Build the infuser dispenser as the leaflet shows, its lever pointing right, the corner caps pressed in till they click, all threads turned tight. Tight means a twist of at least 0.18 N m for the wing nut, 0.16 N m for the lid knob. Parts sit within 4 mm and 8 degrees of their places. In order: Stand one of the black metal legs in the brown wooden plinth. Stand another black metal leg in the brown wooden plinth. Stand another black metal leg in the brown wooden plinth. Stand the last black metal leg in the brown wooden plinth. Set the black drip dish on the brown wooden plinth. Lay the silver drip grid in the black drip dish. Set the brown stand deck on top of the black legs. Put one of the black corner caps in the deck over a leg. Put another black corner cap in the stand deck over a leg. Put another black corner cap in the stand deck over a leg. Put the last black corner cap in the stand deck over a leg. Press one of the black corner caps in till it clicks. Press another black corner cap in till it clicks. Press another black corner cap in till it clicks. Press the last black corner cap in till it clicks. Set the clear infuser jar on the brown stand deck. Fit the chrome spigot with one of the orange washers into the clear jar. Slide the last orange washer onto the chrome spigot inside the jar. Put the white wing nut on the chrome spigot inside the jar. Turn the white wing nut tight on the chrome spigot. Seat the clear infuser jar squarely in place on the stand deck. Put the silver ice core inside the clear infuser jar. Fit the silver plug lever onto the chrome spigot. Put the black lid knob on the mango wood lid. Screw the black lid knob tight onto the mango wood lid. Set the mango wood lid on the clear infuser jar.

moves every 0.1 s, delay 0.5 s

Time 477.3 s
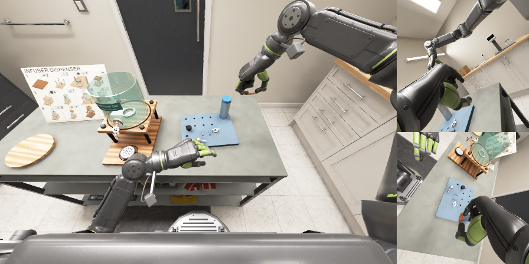C552 R548572356533594494408533519010t517529606i518564608m506544568r490541560l478540554e596529298 L509603304574564521439577482027t515482625i516424625m506456574r490460566l479461560e422628237 E500552

hold
L499499499
hold
hold
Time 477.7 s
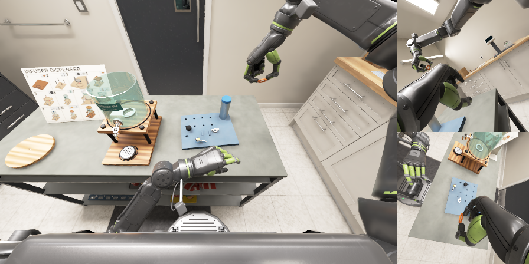C552 R553561356536590477412541522010t517529606i518564608m506544568r490541560l478540554e589524301 L526607299576562521440578483027t515482625i516424625m506456574r490460566l479461560e427629240 E500552

L498499499
R498499499 L497500500
L497500500
R498499499
hold
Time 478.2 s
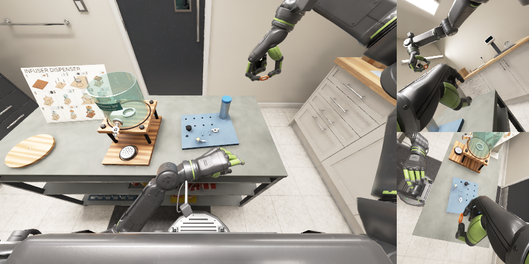C552 R553560356537590476412542522010t517529606i518564608m506544568r490541560l478540554e589524301 L527607299576562521440579483027t515482625i516424625m506456574r490460566l479461560e427629240 E500552

hold
B500501500
B500505501
B501512503
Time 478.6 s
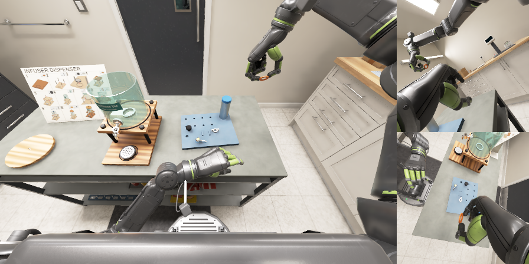C552 R553560356537590476412542522010t517529606i518564608m506544568r490541560l478540554e589524301 L527607299576562521440579483027t515482625i516424625m506456574r490460566l479461560e427629240 E500552

B502521506
B503530508
B504538510
L497499499 B504545511
B504550513
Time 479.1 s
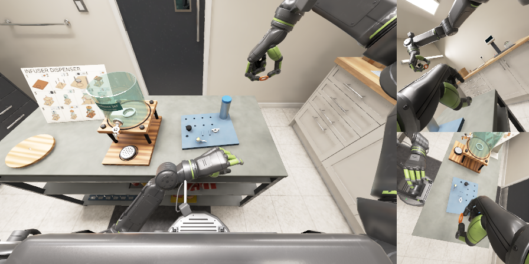C552 R552561356537590476412542522010t517529606i518564608m506544568r490541560l478540554e587524301 L526607299575562521440578483027t515482625i516424625m506456574r490460566l479461560e424628240 E500552

B504556514
B505560515
B505563516
B506566518
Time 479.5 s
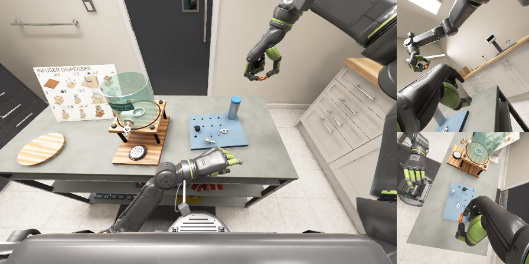C552 R551560356537590476412542522010t517529606i518564608m506544568r490541560l478540554e585524302 L526607300576562521440579483027t515482625i516424625m506456574r490460566l479461560e422628240 E500552

B506568518
B505568517
B505567517
B505566517
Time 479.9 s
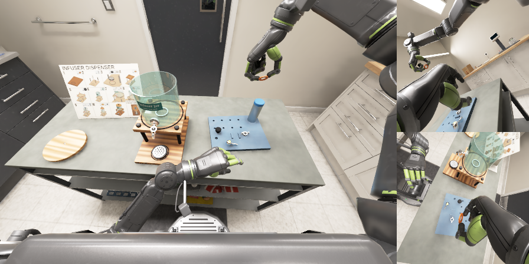C552 R552560356537590476412542522010t517529606i518564608m506544568r490541560l478540554e584524302 L526607299576562521440578483027t515482625i516424625m506456574r490460566l479461560e422628240 E500552

B505562516
B505558515
B505553514
B504547512
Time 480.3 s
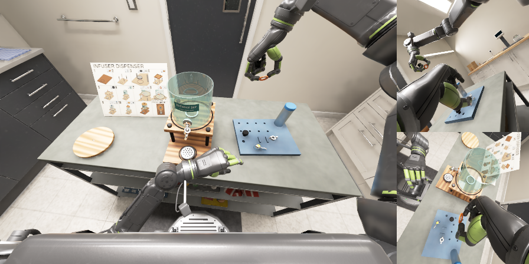C552 R552561356537590476412543522010t517529606i518564608m506544568r490541560l478540554e585524301 L526607299576562521440579483027t515482625i516424625m506456574r490460566l479461560e423628239 E500552

B503540511
B503533509
B502526507
B502517504
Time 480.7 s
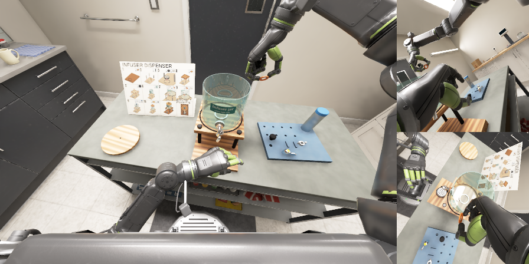C552 R553560356537590476412543522010t517529606i518564608m506544568r490541560l478540554e587524302 L527607299576562521441579483027t515482625i516424625m506456574r490460566l479461560e424629240 E500552

B501509502
hold
hold
hold
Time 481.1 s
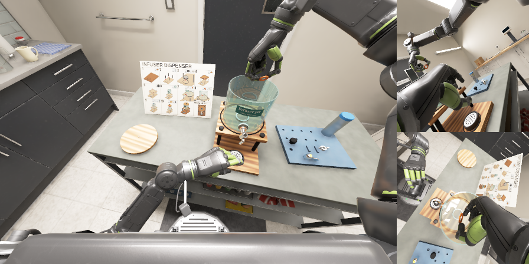C552 R553560356538590476412543522010t517529606i518564608m506544568r490541560l478540554e589524301 L527607299576562521441579483027t515482625i516424625m506456574r490460566l479461560e427629240 E500552

hold
hold
hold
hold
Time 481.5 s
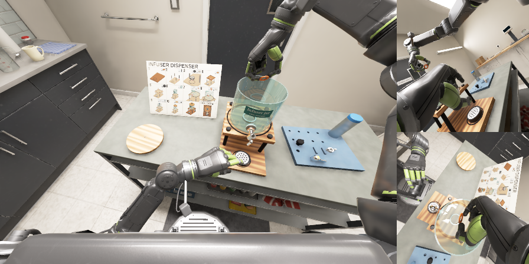C552 R553560356537590476412542522010t517529606i518564608m506544568r490541560l478540554e589524301 L527607299576562521440579483027t515482625i516424625m506456574r490460566l479461560e427629240 E500552

hold
R500500499 L500499499
R502505499 L501499503502500498500
R505512499500499500500 L502499507503501495500
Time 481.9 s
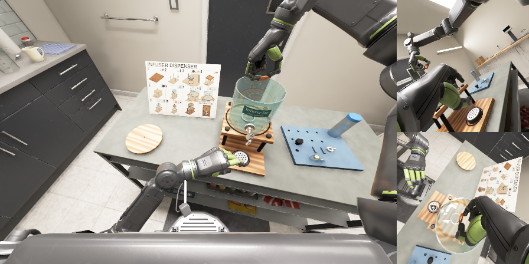C552 R553560356537590476412542522010t517529606i518564608m506544568r490541560l478540554e589524301 L526607299576562521440579483027t515482625i516424625m506456574r490460566l479461560e426629240 E500552

R507520498498499500500 L504500512504501492500
R506526498496501500500 L505501516506501490500
R503530497493503499500 L505501517506501490500
R500531496491504498500 L505500518506500490500
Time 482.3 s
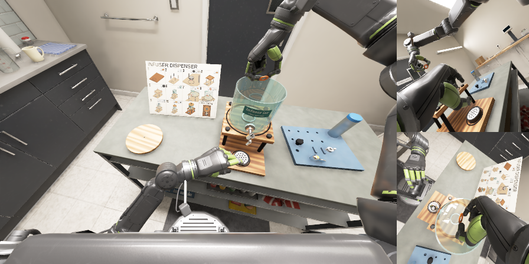C552 R553561356537590476412542522010t517529606i518564608m506544568r490541560l478540554e589525301 L527607300576561522441579484027t515482625i516424625m506456574r490460566l479461560e426628241 E500552

R498531495490505498500e493513508 L506500518506500490500
R498530495490505498500 L506500517507501490500
R498529495491505498500 L506500517507501489500
R498530494491505498500 L506500517507501489500
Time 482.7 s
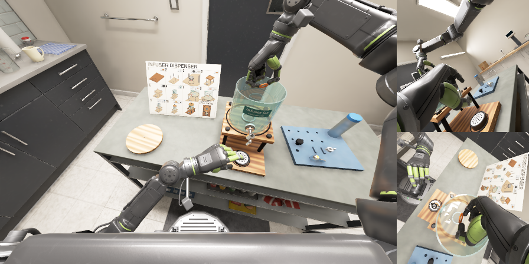C552 R556572356537588471413544520010t517529606i518564608m506544568r490541560l478540554e591530302 L529607307584549524452587491027t515482625i516424625m506456574r490460566l479461560e424628247 E500552

R498530493491505498500 L506500518507500490500
R498530492492504498500 L506500518507500490500
R498530492493504498500 L506500517506501490500e523496515
R498529492493504498500 L505500517506501490500e515495521
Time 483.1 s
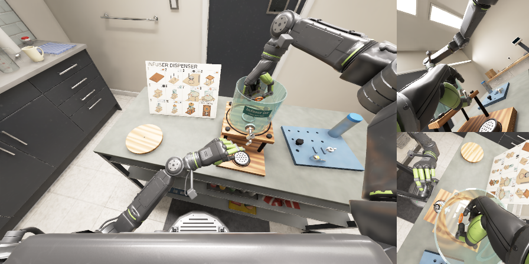C552 R555585353537581455415549520010t517529606i518564608m506544568r490541560l478540554e589536305 L533607315590533527466594500027t515482625i516424625m506456574r490460566l479461560e434629247 E500552

R498524493494504498500 L504500515505501492500e511495520
R498518495496503499500 L503500511504500494500e509496515
R498508496498502499500
L500499500501500499500
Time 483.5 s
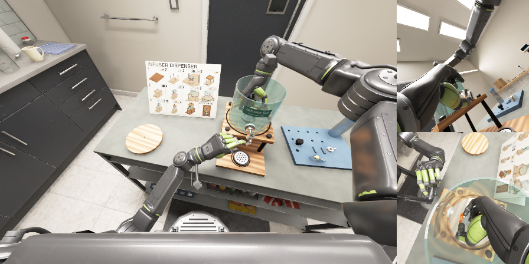C552 R555597350536575444418553519010t517529606i518564608m506544568r490541560l478540554e587544307 L535607321594518529479597508027t515482625i516424625m506456574r490460566l479461560e446628250 E500552

R499498498500500500500
hold
hold
L505497502501500502500e497498509
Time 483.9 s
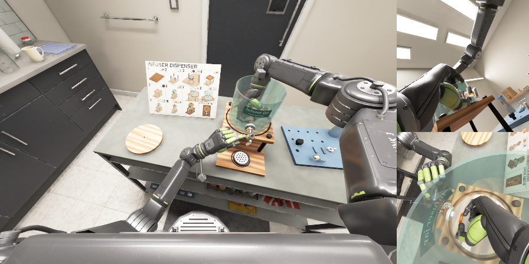C552 R554607348534569437420557518010t517529606i518564608m506544568r490541560l478540554e585549308 L537606327596506529490598514027t515482625i516424625m506456574r490460566l479461560e450627256 E500552

L511496505502500504500e495496516
L513498505e498495516
L512500504e503496512
L512500503e506496510
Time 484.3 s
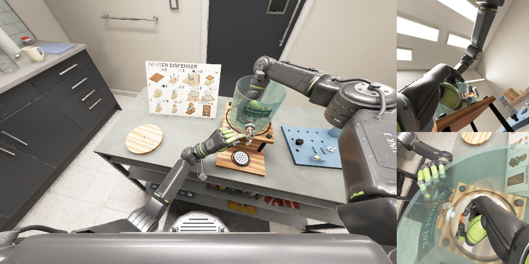C552 R554607348534569436420557519010t517529606i518564608m506544568r490541560l478540554e585549308 L537606327596505529490598515027t515482625i516424625m506456574r490460566l479461560e450627257 E500552

L511500502e506496509
L507499501
hold
hold
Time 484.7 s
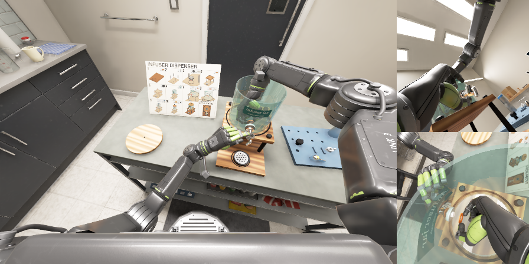C552 R554607348534569436420557519010t517529606i518564608m506544568r490541560l478540554e585549308 L542606329595508529487598517027t515482625i516424625m506456574r490460566l479461560e450625262 E500552

hold
hold
Lt500494500i500504501
R499499499
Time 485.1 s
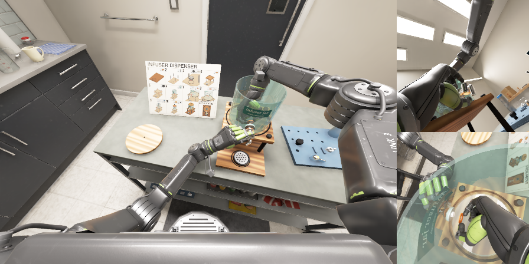C552 R554607348534569436420557519010t517529606i518564608m506544568r490541560l478540554e585549308 L546606331595508529487598517027t515482625i516424625m506456574r490460566l479461560e451624264 E500552

hold
Lt500495500i500506500
Lt500496500i500507500
Lt500496500i500507500
Lt500495500i500507500
Lt500495500i500507500
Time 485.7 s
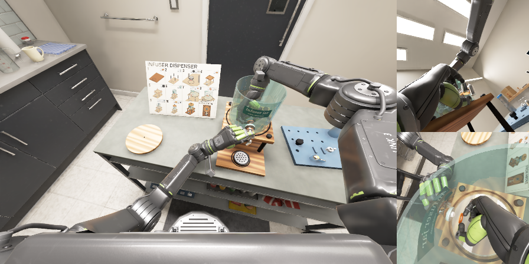C552 R554607348534569436420557519010t517529606i518564608m506544568r490541560l478540554e585549308 L546606331595508529487598517019t515477625i516428626m506456574r490460566l479461560e451624264 E500552

Lt499495500i500507500
Lt500499499i500504499
Lt502482494i503519493m500500498r500500499l500500499
Lt504466485i506533483m500500497r500500497l500500497
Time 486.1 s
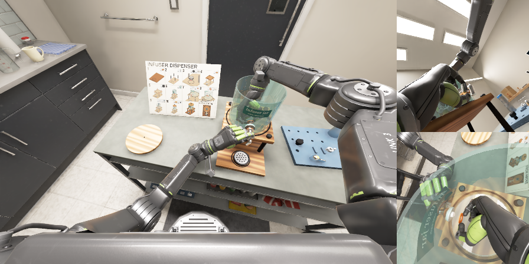C552 R554607348534569436420557519010t517529606i518564608m506544568r490541560l478540554e585549308 L546606330595508529487598517012t515473625i516435626m506456574r490460566l479461560e451624264 E500552

Lt506455476i509540474m500500497
Lt506457477m500500497r500500497l501500497
L499499499499500500500t506457477i509542473m500500497r500500497l501499498
L498499500496500497500m500500497l501499498e500500501
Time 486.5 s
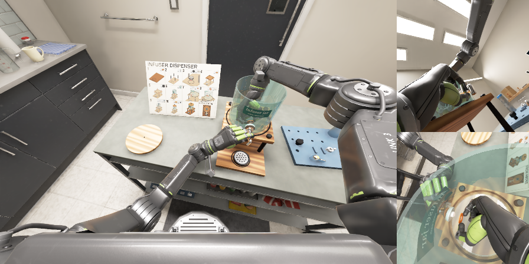C552 R554607348534569436420557519010t517529606i518564608m506544568r490541560l478540554e585549308 L546606330595508529487598517009t515471625i516439626m506456574r490460566l479461560e451624264 E500552

L498498500492500493500t505460478m500500497r500500497l500500498e500500501
L498498500490501491500e500500500
L497498501491501492500t505461479m500500497r500499497l500500498e501500500
L498499502494500494500e501499502
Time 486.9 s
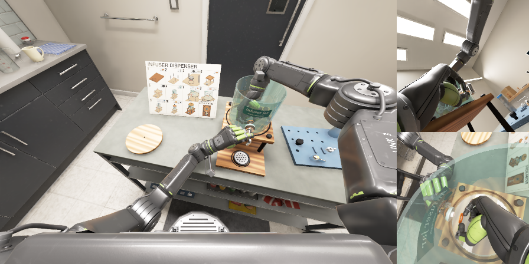C552 R554607348534569436420557519010t517529606i518564608m506544568r490541560l478540554e585549308 L546606331595508529487598517005t516467624i516439626m506456570r490460562l479461556e451624264 E500552

L499499502496500497500t504462479m500500497r500499498l500499498
L499499502498500499500
hold
Lm500499498r499499499l500499499
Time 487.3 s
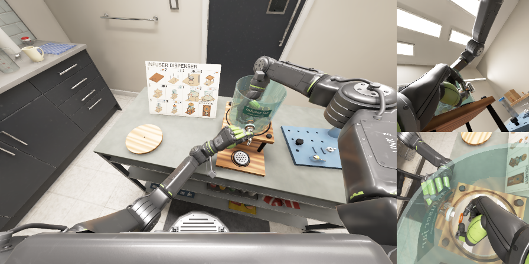C552 R554607348534569436420557519010t517529606i518564608m506544568r490541560l478540554e585549308 L546605331596502527496600505004t516466623i515437626m506456567r490460559l479460554e451624264 E500552

hold
hold
L499502499r500498499e498499503
L499504499e497499504
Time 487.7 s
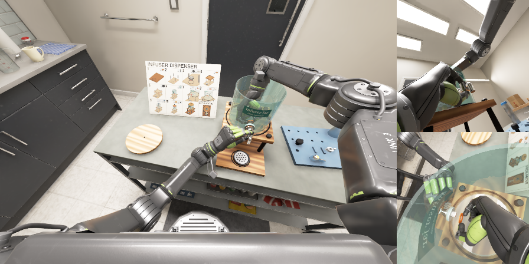C552 R554607348534569436420557519010t517529606i518564608m506544568r490541560l478540554e585549308 L546605332596499527500600501004t516466623i516437626m506456564r490459557l478459552e452624265 E500552

hold
hold
hold
Lt502480492i504526490
Lt501500500i500501500
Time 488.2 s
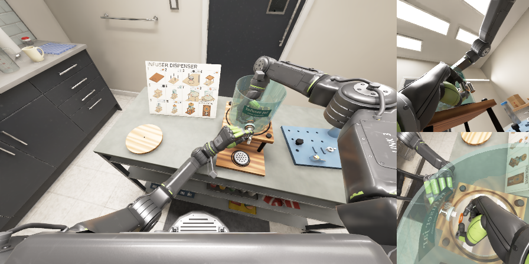C552 R554607348534569436420557519010t517529606i518564608m506544568r490541560l478540554e585549308 L546606332596499527501600501005t515465623i516437626m506455562r490457556l478458551e451624266 E500552

Lt500502500i500498500
L498501500t501503500i500495500
Lt500510500i499490500m500500502r500501502l500501501
Lt500515501i499486499m500501506r500503503l500501503
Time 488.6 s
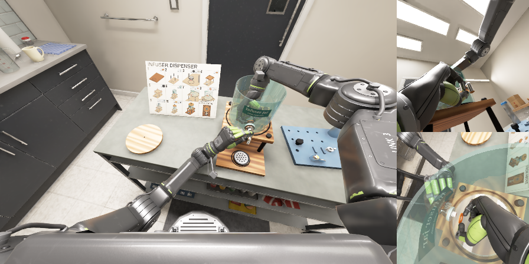C552 R554607348534569436420557519010t517529606i518564608m506544568r490541560l478540554e585549308 L546606332596499527501600501005t515466623i516437626m506455562r490457556l478458551e451624266 E500552

Lt500512501i499487499r500501505
Li500494499m500500506r500501503l501502506
Li500501500m500500506r500499505l501500503
Li500504500r500501505l500499503
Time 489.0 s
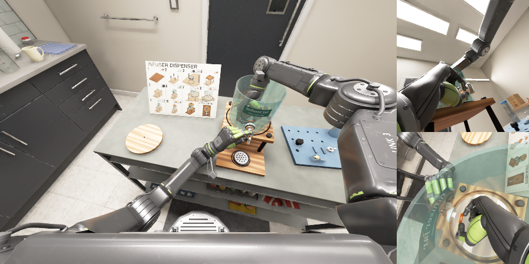C552 R554607348534569436420557518010t517529606i518564608m506544568r490541560l478540554e585549308 L546607332596500527500600501012t515470623i516432626m506455563r490457556l478459551e451624266 E500552

L496498498m500501504r500501505l500500502
L491499496i500502500l501501503e491501500
L487499495m500500501
L486499495
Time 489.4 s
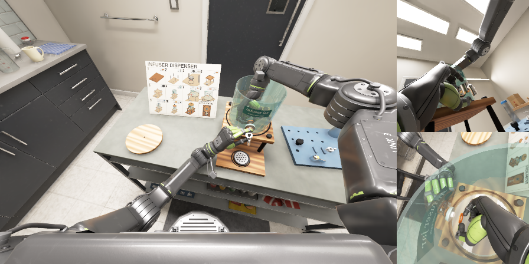C552 R554607348534569436420557519010t517529606i518564608m506544568r490541560l478540554e585549308 L546607332596500527500600501028t515482624i515422625m506456572r490459562l478460557e451624266 E500552

L486498495
L486499495e495503492
L489499496
hold
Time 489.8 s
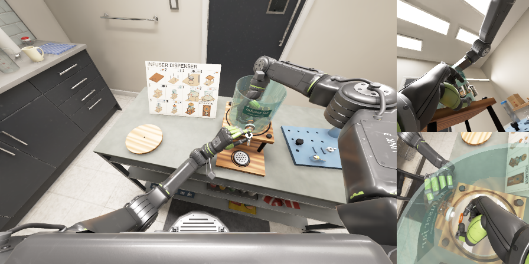C552 R554607348534569436420557519010t517529606i518564608m506544568r490541560l478540554e585549308 L543607331596500527500600500027t515482624i515424625m506457574r490460566l479461559e447625265 E500552

hold
hold
L501500499504500497500
L503502499508500495500e513496509
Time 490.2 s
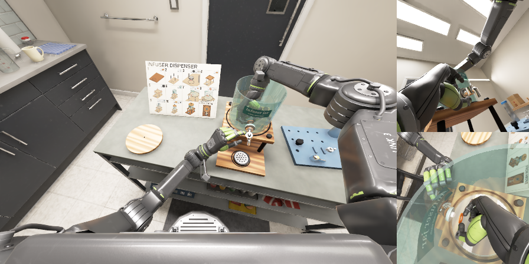C552 R554607348534569436420557519010t517529606i518564608m506544568r490541560l478540554e585549308 L538607330596500527500600501027t515482624i515424625m506456574r490460566l479461560e444626262 E500552

L506502500508500495500
L508500502506500496500e510494514
L509498502e507495513
L509498502e505495511
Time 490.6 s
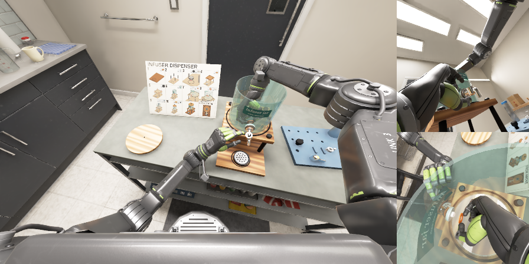C552 R554607348534569436420557519010t517529606i518564608m506544568r490541560l478540554e585549308 L538607329596498527502600503027t515482624i515424625m506456574r490460566l479461560e445626262 E500552

L509498502e505495509
L508498501e505496508
L505498500e503497505
hold
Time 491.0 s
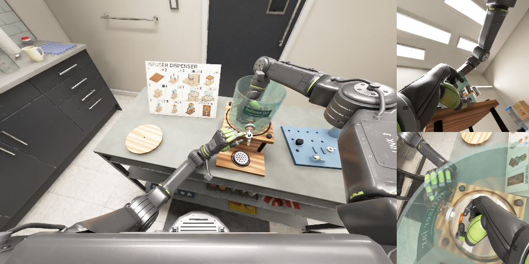C552 R554607348534569436420557519010t517529606i518564608m506544568r490541560l478540554e585549308 L542607330596490527507599511027t515482624i515424625m506456574r490460566l479461560e450624267 E500552

hold
L498499499
hold
hold
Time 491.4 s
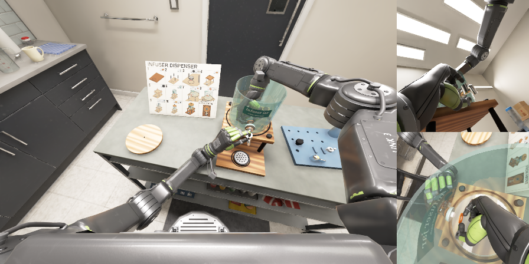C552 R554607348534569436420557519010t517529606i518564608m506544568r490541560l478540554e585549308 L545607331596490527507599511027t515482624i515424625m506456574r490460566l479461560e451622269 E500552

Lt500495500i500504500
hold
Li500504500
Lt500496500i500504500
Lt500496500i500504500
Li500504500
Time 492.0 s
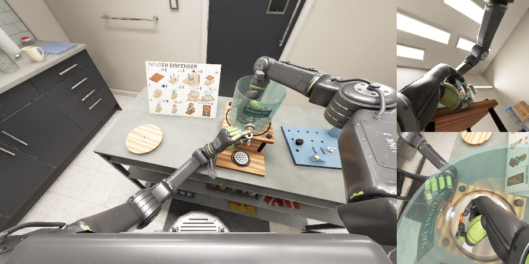C552 R554607348534569436420557519010t517529606i518564608m506544568r490541560l478540554e585549308 L545607331596490527507599511027t515482624i515425625m506456574r490460566l479461560e451622270 E500552

Lt500496500i500504500
Lt500496500i500504500
Lt500496500i500504500
Lt500496500i500504500
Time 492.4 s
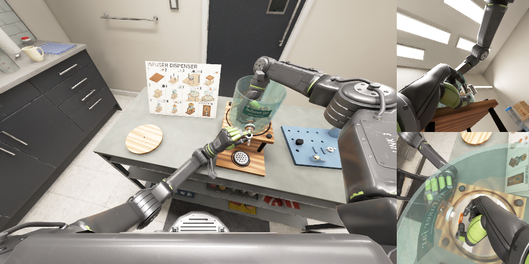C552 R554607348534569436420557519010t517529606i518564608m506544568r490541560l478540554e585549308 L545607331596490527507599511018t515476624i515430625m506456574r490460566l479461560e451622269 E500552

Lt500496500i500505500
Lt500501500i500505500
Lt500492498i501508498r500500499
Lt502474490i504523490m500500497r500500497l500500498
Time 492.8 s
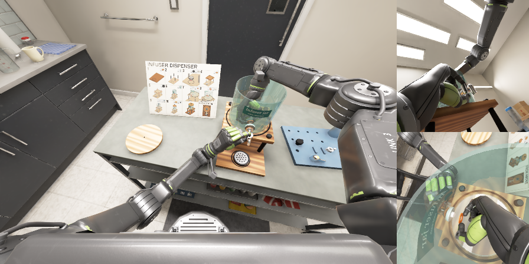C552 R554607348534569436420557519010t517529606i518564608m506544568r490541560l478540554e585549308 L545607331596490527507599511012t515472624i515434625m506456574r490460566l479461560e451622269 E500552

Lt505459480i507535480
Lt506458477i509540475m500500497r500500497l501500497
Lt506460478i510542474m500500497r500500497l501500497
Lt505461480i509543474m500500497r500500497
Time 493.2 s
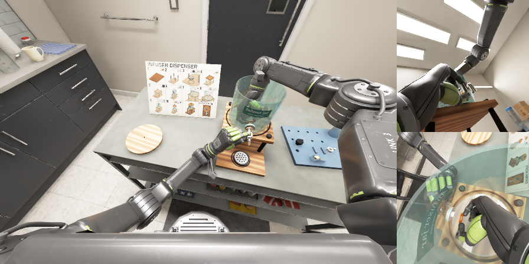C552 R554607348534569436420557519010t517529606i518564608m506544568r490541560l478540554e585549308 L545607331596490527507599511009t515472625i515438626m506456574r490460566l479461560e451622269 E500552

L499498499498500501500t505463480i510544473m500500497r500500497l500500498
L500496499495500503500m500500497r500500497l500500498
L501495499493500504500e489502499
L501495499493500505500t505464481i510545473m500500497r500499497l500499498
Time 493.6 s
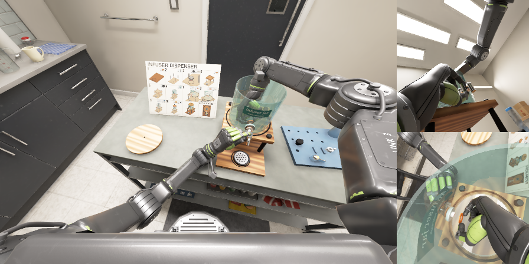C552 R554607348534569436420557519010t517529606i518564608m506544568r490541560l478540554e585549308 L545607331596490527507599511004t516465623i515436626m506456571r490460563l479461557e451622270 E500552

L500496500495500503500
L500498501t504464481m500500497l500499498
Le499498505
Lm500499498r499499499l500499499
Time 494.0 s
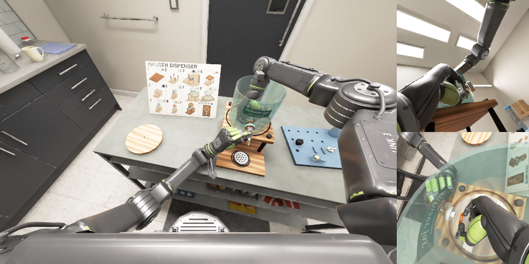C552 R554607348534569436420557519010t517529606i518564608m506544568r490541560l478540554e585549308 L545606331596494527504600506004t516465623i515435626m507456567r490460559l479461554e449623269 E500552

hold
hold
R498499497500501500500 Lr500498499
R498500495499503500500
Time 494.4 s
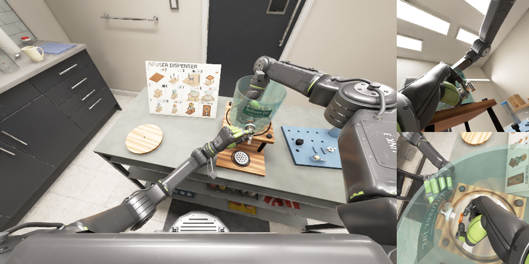C552 R554607348534569436420557519010t517529606i518564608m506544568r490541560l478540554e585549308 L546605332596499527501600500004t516465623i515435626m507456564r490459557l479459552e447623269 E500552

R498500493498504500500
R498500492498504500500
R498499493499503500500e503498499
R498499494499502500500e502498499
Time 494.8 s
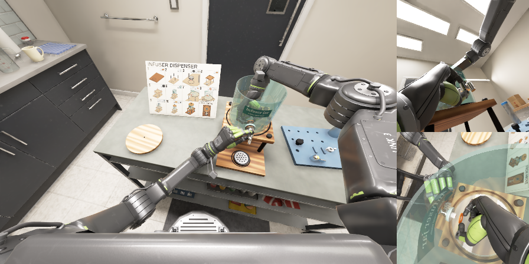C552 R554607347534569436420557519010t517529606i518564608m506544568r490541560l478540554e585549308 L546605332596499527501600501004t516465623i515435626m507455563r490458556l478459551e446623270 E500552

R498499495498501500500
R498499495498501501500
R498499494498502501500
R498499494
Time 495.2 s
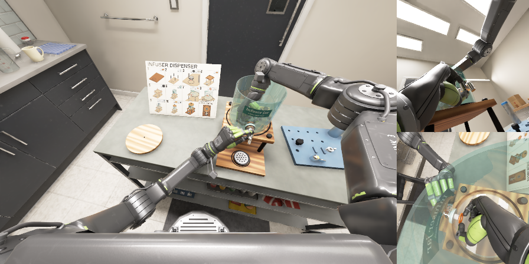C552 R554607345530567433421557522010t517529606i518564608m506544568r490541560l478540554e588549307 L546605332596499527501600501004t516465623i515435626m507455563r490457556l478459551e446623270 E500552

R498499495498501500500
R498498496
R498499497499501500500
Lt504465482i510546472
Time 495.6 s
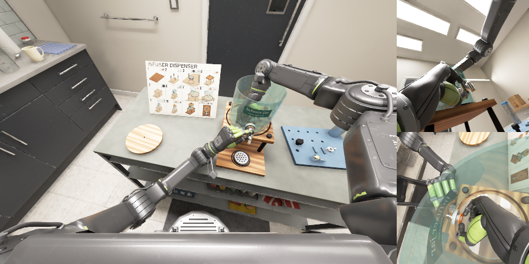C552 R553607343528566430421557522010t517529606i518564608m506544568r490541560l478540554e589549306 L546605332596499527501600501004t516465623i515435626m507455563r490457556l478459551e446623270 E500552

hold
hold
Ri500499500
Rt499500500i500499500
